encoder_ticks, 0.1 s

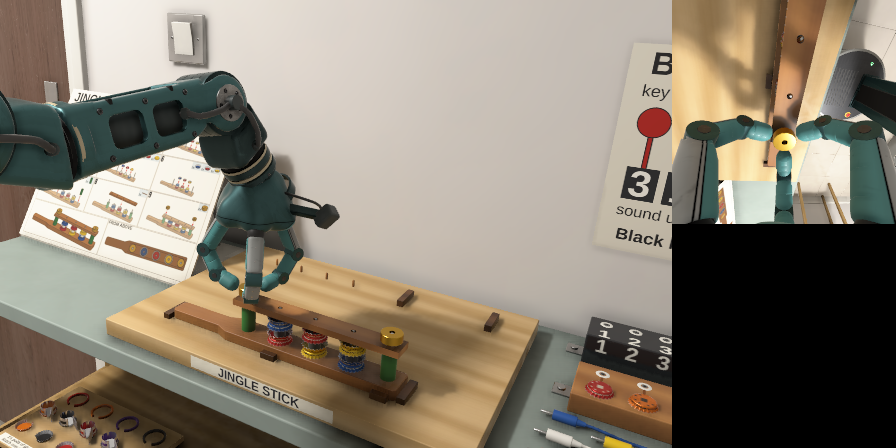R joints 5 19 77 -10 -63 -163, 536 -50 89, -8 3 -100, -94 34 8, 30, tips 0 -23 136, 20 12 136, -20 12 137. Torso joints 827. Base. Camera 17 -461 414, 82 46 -33, 50 -86 5
2101,2266,2928,1936,1336,197,30,0,-23,136,20,12,136,-20,12,137,827,0,0,2048

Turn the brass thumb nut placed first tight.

2099,2266,2928,1919,1332,228,25,0,-19,136,17,10,136,-16,9,137,827,0,0,2048
